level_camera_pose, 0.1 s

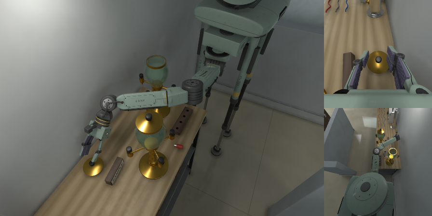R -327 819 436, -39 67 -63, -85 0 53, 48. Base. Camera 922, -1 76 65, 100 1 0
R418705359461567437415500553048 B500500500

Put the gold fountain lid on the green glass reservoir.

R417707358462566435414500551048
